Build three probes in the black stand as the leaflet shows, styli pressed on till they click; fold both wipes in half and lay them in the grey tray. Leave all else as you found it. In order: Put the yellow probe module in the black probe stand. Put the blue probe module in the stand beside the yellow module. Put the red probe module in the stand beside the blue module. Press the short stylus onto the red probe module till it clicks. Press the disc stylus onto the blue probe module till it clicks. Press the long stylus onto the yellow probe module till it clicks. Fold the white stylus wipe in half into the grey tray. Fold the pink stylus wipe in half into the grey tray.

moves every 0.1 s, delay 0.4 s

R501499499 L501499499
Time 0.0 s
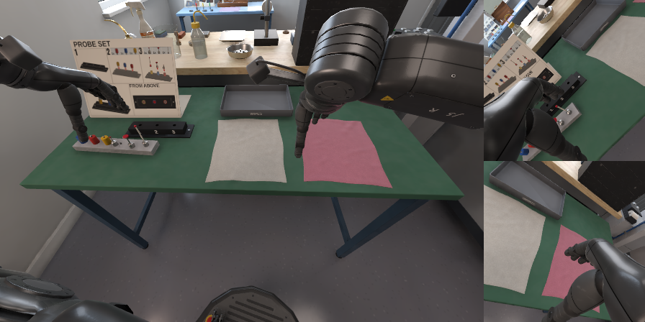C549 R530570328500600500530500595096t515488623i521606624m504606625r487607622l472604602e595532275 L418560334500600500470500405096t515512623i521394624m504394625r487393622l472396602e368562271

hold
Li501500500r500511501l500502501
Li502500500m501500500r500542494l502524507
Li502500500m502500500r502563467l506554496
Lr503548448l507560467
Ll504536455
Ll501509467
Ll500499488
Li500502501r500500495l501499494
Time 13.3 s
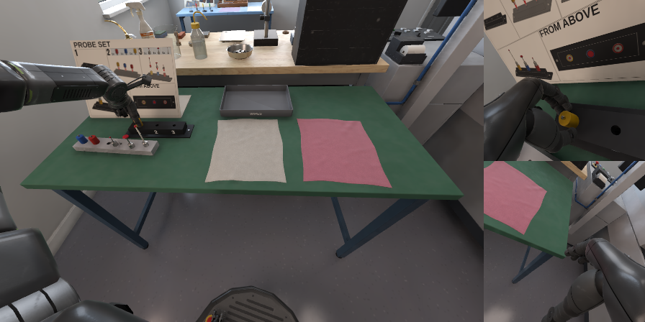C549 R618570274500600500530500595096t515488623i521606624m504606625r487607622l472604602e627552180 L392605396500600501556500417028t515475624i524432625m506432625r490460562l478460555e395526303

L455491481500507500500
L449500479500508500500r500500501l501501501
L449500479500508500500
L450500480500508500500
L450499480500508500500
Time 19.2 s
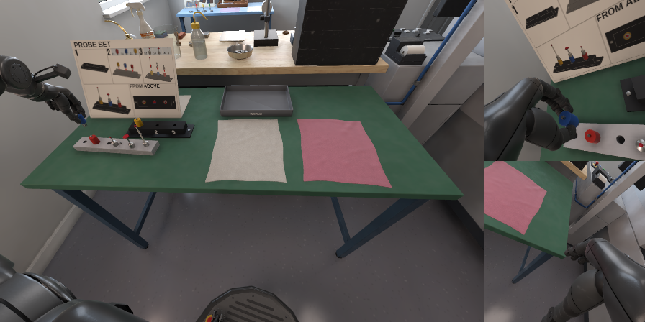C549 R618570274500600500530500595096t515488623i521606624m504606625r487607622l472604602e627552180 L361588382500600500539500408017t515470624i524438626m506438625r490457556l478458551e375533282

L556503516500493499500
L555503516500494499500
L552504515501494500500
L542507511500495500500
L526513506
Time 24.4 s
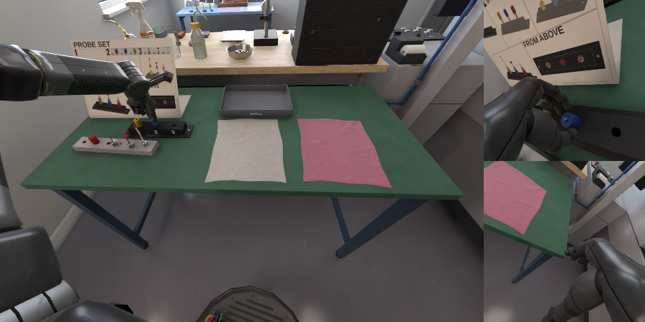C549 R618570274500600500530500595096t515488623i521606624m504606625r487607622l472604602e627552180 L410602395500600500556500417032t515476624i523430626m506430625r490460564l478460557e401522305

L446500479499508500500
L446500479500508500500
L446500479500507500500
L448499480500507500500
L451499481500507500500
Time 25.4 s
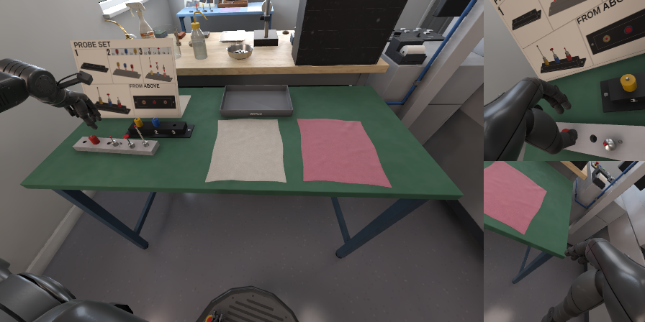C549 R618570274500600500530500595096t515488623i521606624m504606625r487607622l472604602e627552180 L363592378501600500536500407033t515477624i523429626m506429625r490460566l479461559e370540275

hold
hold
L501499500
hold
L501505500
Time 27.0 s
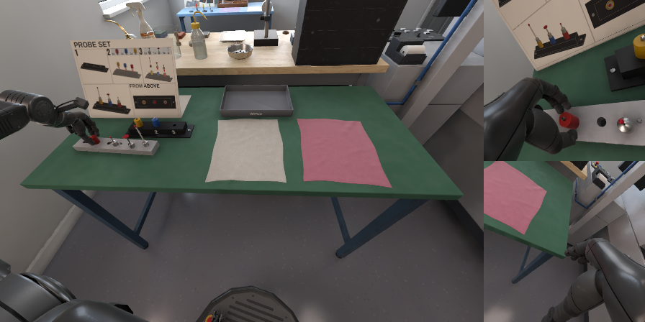C549 R618570274500600500530500595096t515488623i521606624m504606625r487607622l472604602e627552180 L358607376500600500533500406033t515477624i523429626m506429625r490460566l479461559e369545275

Lt500496500i500506500m500504500
Lt500496500i500506500m500504500
Lt500496500i500506500m500504500
Lt500501500i500501499m500504500
Lm500505500
Lm500505500
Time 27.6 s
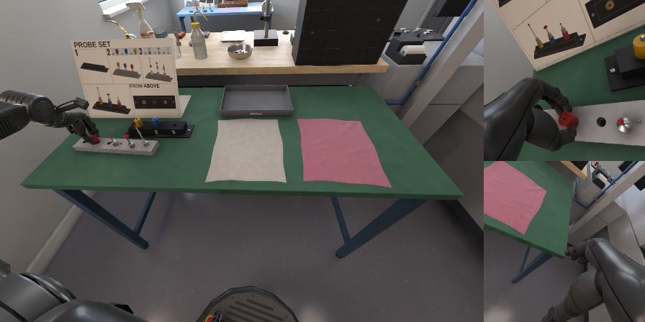C549 R618570274500600500530500595096t515488623i521606624m504606625r487607622l472604602e627552180 L358607376500600500533500406021t515472624i523437626m506434625r490460566l479461559e369545275

Lt501494499i500503500m500500499
Lt501489498i500505500m500500499r500500498l500500498
Lt501488498i499505499m500501499r500500497
Lt501492498m500503499r500500497l501500497
Lt501492498i499506498m500504498r500500497
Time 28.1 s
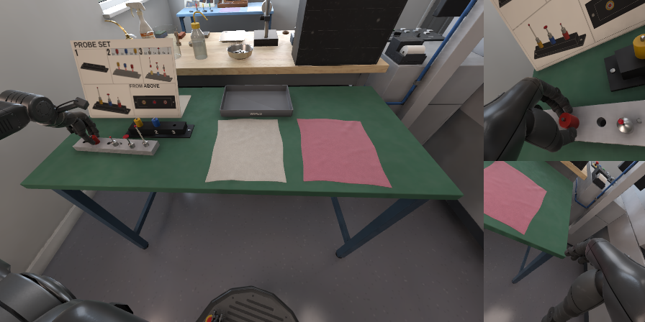C549 R618570274500600500530500595096t515488623i521606624m504606625r487607622l472604602e627552180 L358607376500600500533500406020t515473624i524438625m506439625r490460566l479461559e369545275

Lr500500497l501500498
Lr500500497l500500498
hold
Lm499503499r500500497l500500498
L500496500
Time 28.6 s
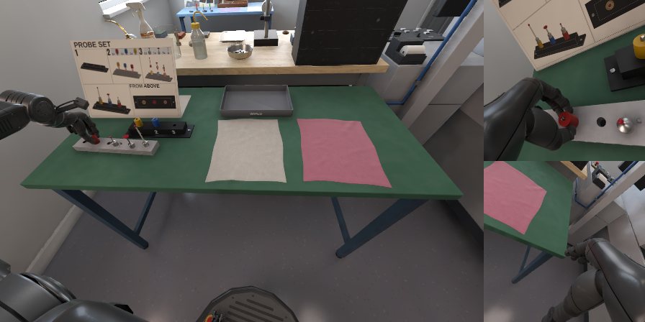C549 R618570274500600500530500595096t515488623i521606624m504606625r487607622l472604602e627552180 L358607376500600500533500406017t515471624i524439626m507438625r490460562l479461556e369545275

L500488500
L501478500r499499499l500499499
L501469500
L504463501
L514461503500499500500r500498499l500499499
L527465507499498500500
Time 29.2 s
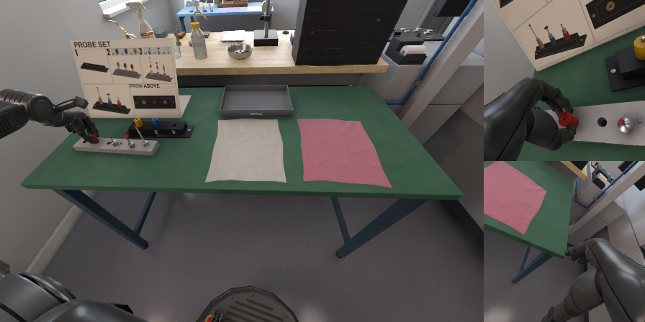C549 R618570274500600500530500595096t515488623i521606624m504606625r487607622l472604602e627552180 L358604376500600500533500406017t515471624i524439626m506438625r491460558l479461553e369545274

L539480511499496500500
L549494513500495500500
L553503514500494500500
L554503515500494500500t501491498i499507498m500504499r500499499
L553503515500494500500t501489497
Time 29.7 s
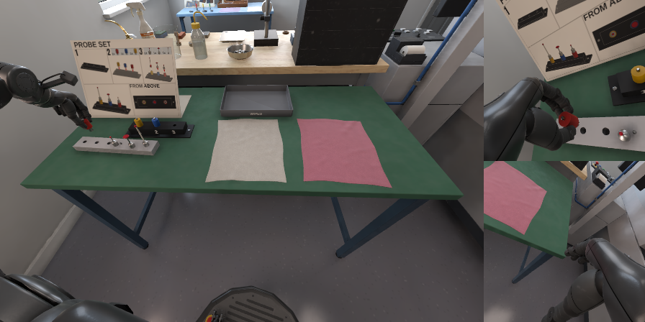C549 R618570274500600500530500595096t515488623i521606624m504606625r487607622l472604602e627552180 L365588378500600500535500406017t515471624i524439626m506438625r490458557l478459552e372536277

L554502514500495500500i498508498l500499499
L553503514500495500500
L553503514500494500500t501489497
L553503515500494500500t501490497
L552502514500495500500
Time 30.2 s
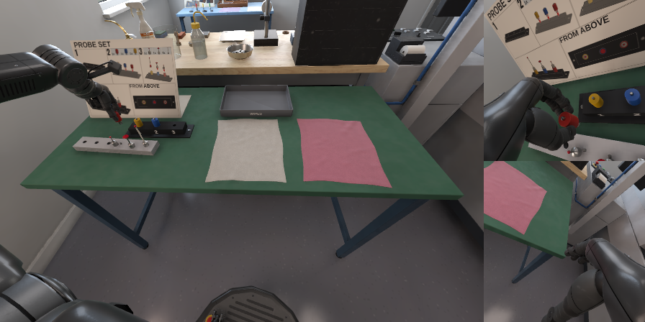C549 R618570274500600500530500595096t515488623i521606624m504606625r487607622l472604602e627552180 L388589384500600500544500410017t515471624i524439626m506438625r490457556l478459551e380524286

L549503513500495499500
L542506511500496499500e529502521
L527512507501497500500e516510516
L512514503t502492498i499506497m501502499
L502509500
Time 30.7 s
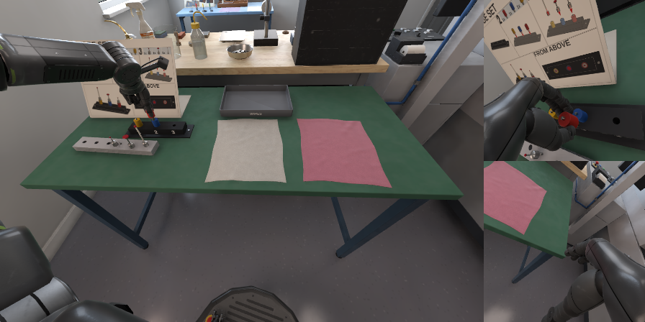C549 R618570274500600500530500595096t515488623i521606624m504606625r487607622l472604602e627552180 L415591391499600499552500415017t514471624i524439626m506438625r490457556l478458551e399516301

L499502499500500499500i499506498
L499499499t501492498
Ll501500501
hold
L499500499
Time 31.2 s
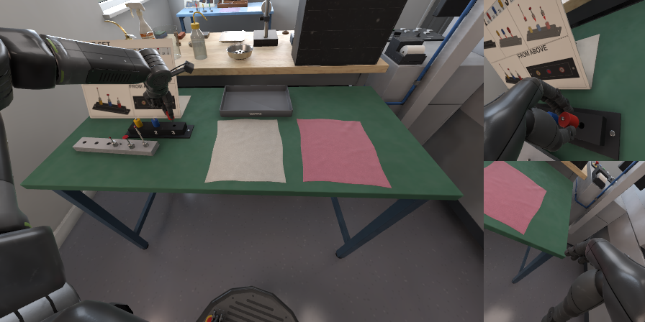C549 R618570274500600500530500595096t515488623i521606624m504606625r487607622l472604602e627552180 L428596394500600500556500417017t514471624i524439625m507438625r490457556l478458551e407519308

L498502499
L498504499
L498505499
L498505499
L499505499
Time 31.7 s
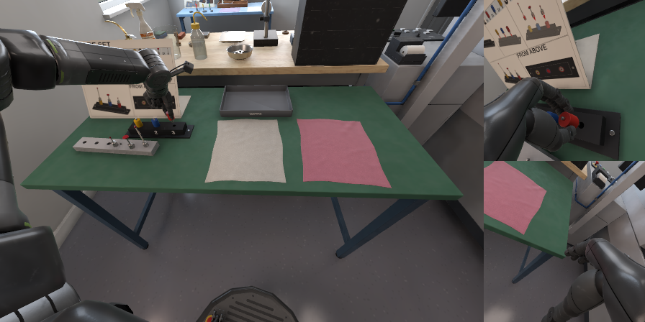C549 R618570274500600500530500595096t515488623i521606624m504606625r487607622l472604602e627552180 L427597394500600500556500417017t514471624i524439625m507438625r490457556l478458551e407520308

L499505499
L500505499
L500505500
L500505500
L499505500
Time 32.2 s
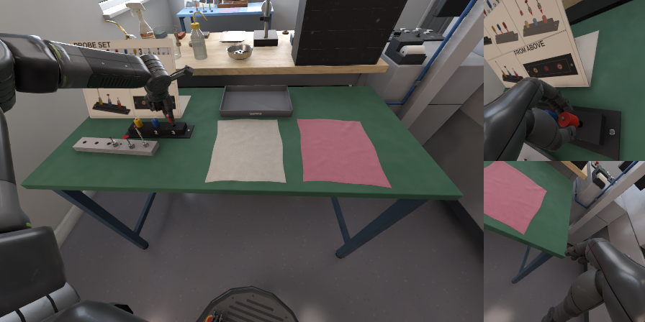C549 R618570274500600500530500595096t515488623i521606624m504606625r487607622l472604602e627552180 L427600394500600500556500417017t514471624i524439625m507438625r490457556l478458551e407521308

L499505499
L499504499
L499504499
L499505499
L499505499
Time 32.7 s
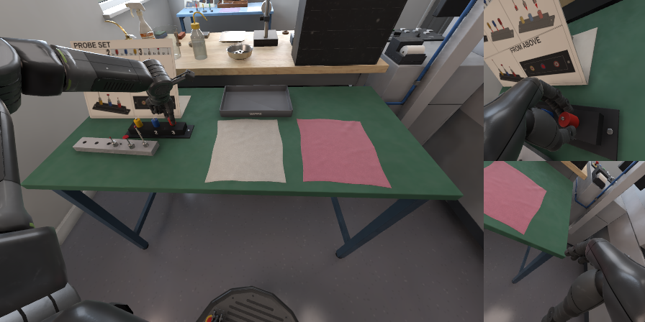C549 R618570274500600500530500595096t515488623i521606624m504606625r487607622l472604602e627552180 L427603394500600500556499417017t514471624i524439625m507438625r490457556l478458551e407522309

L499504499
Lt501491498
L499499499t502490498i499507498
hold
hold
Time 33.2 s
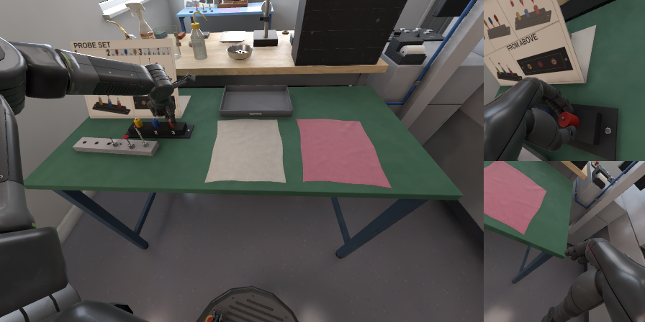C549 R618570274500600500530500595096t515488623i521606624m504606625r487607622l472604602e627552180 L427605394500600500556500417017t515471624i524439625m507438625r490457556l478458551e407523310

Lm499503499
Ll500500499
hold
Lt501493499i499505499m500502500
Lt500498500i500501500m501500500l500500501
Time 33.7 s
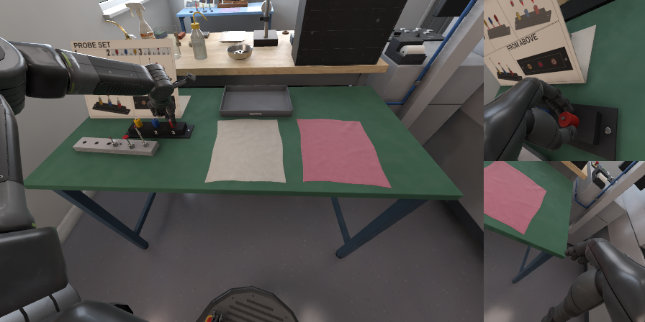C549 R618570274500600500530500595096t515488623i521606624m504606625r487607622l472604602e627552180 L427605394500600500556500417017t515471624i524440626m507438625r490457556l478458551e407523310

Lt500501500i500499500m500499500
Lt500501500i500499500m500498500
Lt500502500i500498500m500498500
Lt500502500i500498500m500497500
Lt500504500i500496500m500496500
Lt500502500i500495500r500501502l501500501
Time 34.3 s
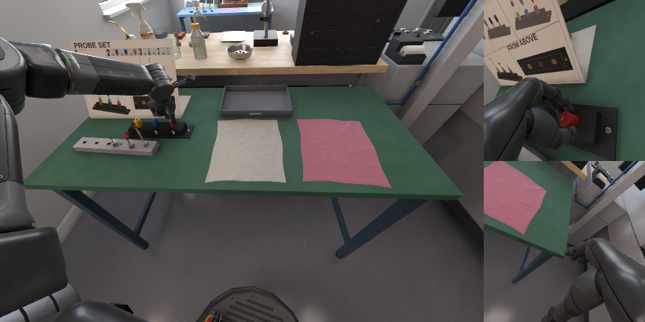C549 R618570274500600500530500595096t515488623i521606624m504606625r487607622l472604602e627552180 L427605394500600500556500417019t515472625i525438626m506438625r490457556l478458551e407523310

Lr500502504l501503503
Lt500499499i499498499m500499500r500501503l500502503
L499496500t500501499i499497499m500497500r500501506l501502504
L499486500t500502500m500497500l501502503
L499474499r500501505l501501503
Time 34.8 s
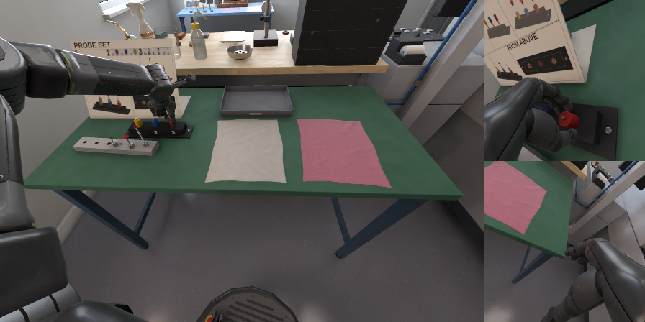C549 R618570274500600500530500595096t515488623i521606624m504606625r487607622l472604602e627552180 L427605394500600500556500417028t515476625i525433626m506433625r490458557l478458552e407523310

L498462498r500500502
L492458495500502500500t500499500i500499500r500500502l500499502
L477467489500505500500t501494499i500501500m500502499r499500500
L462482482500508500500t500498500i500502500m500502500r500500501
L453496478500510500500t500497500i500501500
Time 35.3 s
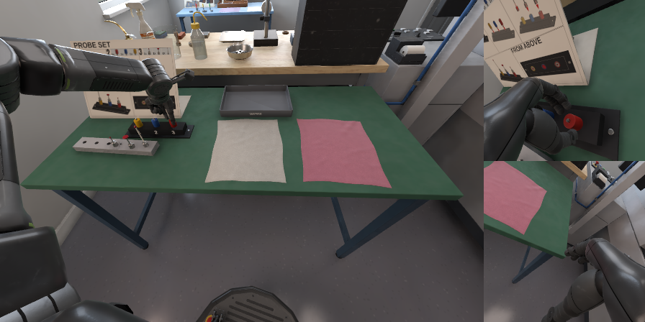C549 R618570274500600500530500595096t515488623i521606624m504606625r487607622l472604602e627552180 L427598394500600500556500417033t515477624i524429625m506429625r490460565l479462558e406519307

L451502476500511500500t500501500i500499500m500499500
L450504476500511500500t500501500i500501500m500500501
L451504476500512500500
L451505476499511500500m500501500
L453505477499511501500
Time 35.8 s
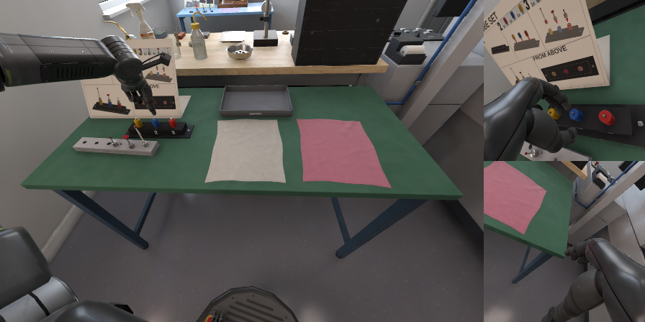C549 R618570274500600500530500595096t515488623i521606624m504606625r487607622l472604602e627552180 L411588387500600500546500411028t515474624i524430625m506431625r490460566l479461559e388520293

L455506478500510501500
L462509482500509500500
L476514488499506500500
L489515495499503501500
L497509499
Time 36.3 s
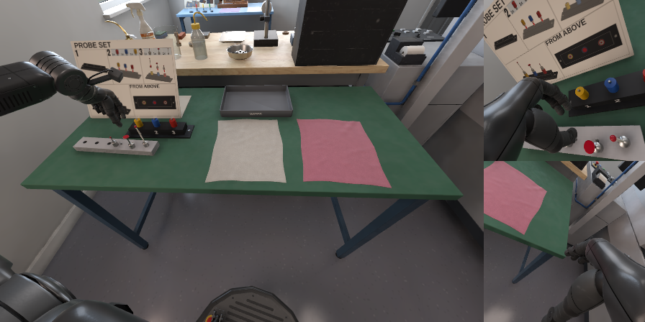C549 R618570274500600500530500595096t515488623i521606624m504606625r487607622l472604602e627552180 L387590375500600500528500404028t515475624i524431625m506432625r490460566l479461559e369541275

hold
hold
hold
hold
L502508499
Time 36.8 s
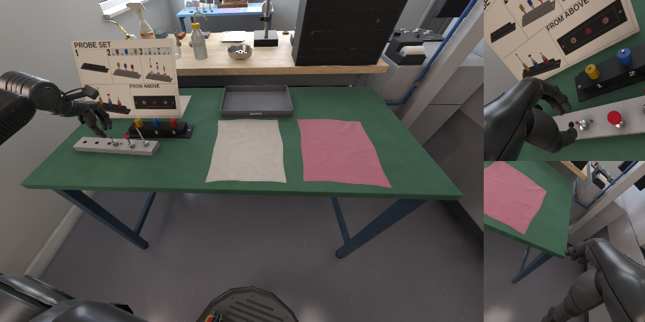C549 R618570274500600500530500595096t515488623i521606624m504606625r487607622l472604602e627552180 L378596371500600500520500402028t515475624i524431625m506432625r490460566l479461559e367556271

L503517499501500499500
L503523499
L501523500e499504497
L500520500e500499500
L501514500e500499500
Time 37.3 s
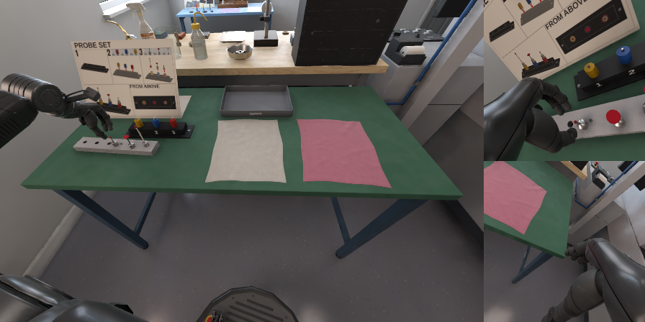C549 R618570274500600500530500595096t515488623i521606624m504606625r487607622l472604602e627552180 L378599371500600500521500402028t515475624i524431625m506432625r490460566l479461559e367558271

L501507501e500501499
hold
L500500500
Lt500498500i500501500m500503500
Lt500496500i500503500m500505500
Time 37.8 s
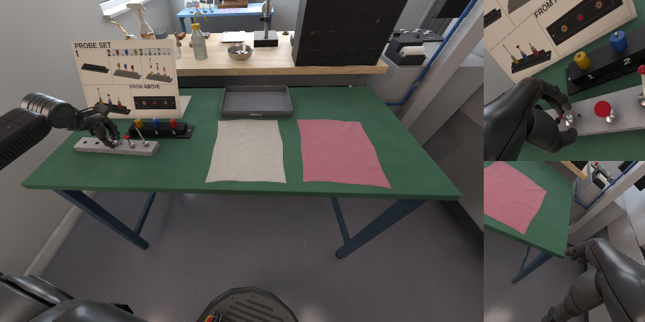C549 R618570274500600500530500595096t515488623i521606624m504606625r487607622l472604602e627552180 L379608371501600501521500402028t515475624i524431625m506432625r490460566l479461559e367559270

Lt500496500i500503500m500505500
Lt500496500i500504500m500505500
Lt500496500i500504500m500505500
Li500504500m500505500
Lt500496500i500504500m500505500
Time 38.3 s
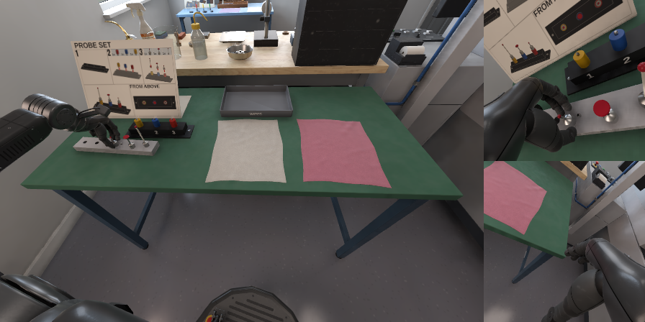C549 R618570274500600500530500595096t515488623i521606624m504606625r487607622l472604602e627552180 L378608371500600501521500402023t515472624i524433625m506435625r490460566l479461559e367559270

Lt500501500i500504500m500500499
Li500504500m500499499
Li500504501
Lt500495499i500500499m500502500
Lt501491498i499502498m500504499r500500498l500500498
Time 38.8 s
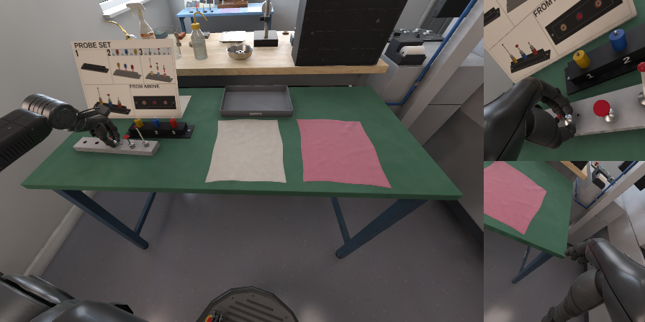C549 R618570274500600500530500595096t515488623i521606624m504606625r487607622l472604602e627552180 L379608371500600501521500402013t515469625i524440625m506441626r490460566l479461559e367559270

Lt501493498i499501498r500500497
Lt500494498i499503499l501500497
Lt500493498m500504498r500500497
Lt500492498i500504499m500505498r500500497l501499498
Ll500500498
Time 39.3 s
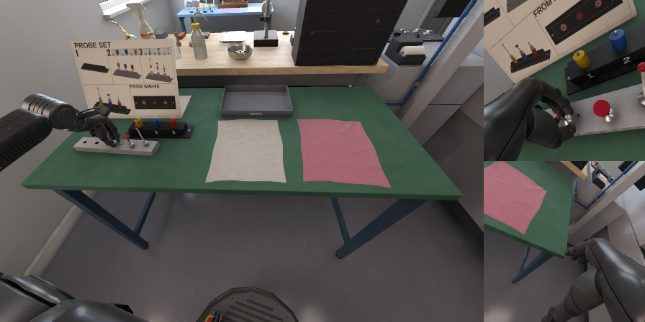C549 R618570274500600500530500595096t515488623i521606624m504606625r487607622l472604602e627552180 L379608371500600501521500402012t515467624i523441625m506441625r490460564l479461558e367559270

Lr500500497l500500498
L501494500l500500498
L501484500r499500497l500499498
L501470501
L501457501
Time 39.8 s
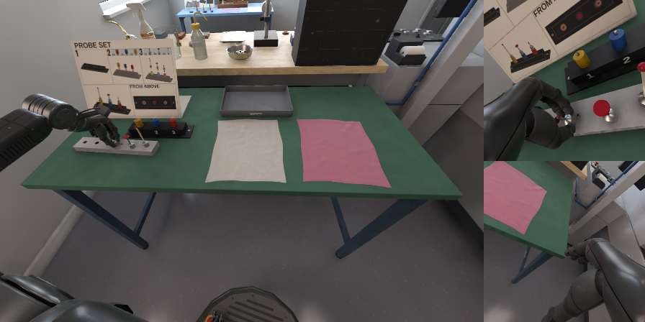C549 R618570274500600500530500595096t515488623i521606624m504606625r487607622l472604602e627552180 L379608371500600501521500402011t515467624i524441625m507441625r491460560l479460554e367559270

L508453504500498501500r500499499l500499499
L521460510499495501500
L535474516499492500500e516429522
L545490521500490500500m499505498r500499499l500499499
L551501524500489500500t501492498i499503499
